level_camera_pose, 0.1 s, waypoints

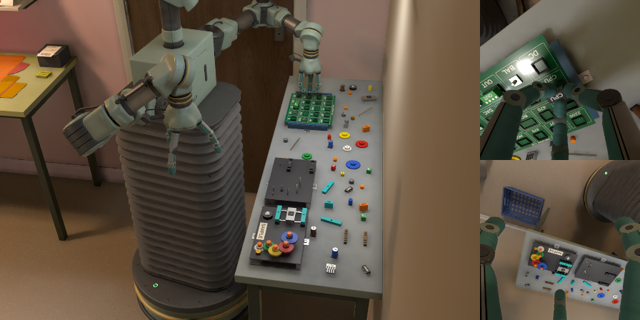R -177 843 1203, 0 100 0, 38 0 92, 142, tips 0 -82 147, 71 41 147, -71 41 147. L 232 1115 1998, -1 100 0, 20 0 98, 13, tips 0 14 146, 12 -7 146, -13 -7 147. Base. Camera 1164, -3 59 81, 100 4 0
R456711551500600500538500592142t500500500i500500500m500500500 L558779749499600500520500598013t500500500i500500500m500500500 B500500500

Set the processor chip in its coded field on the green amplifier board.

L558780749499600500520500598000t500496498i491503496m507504497
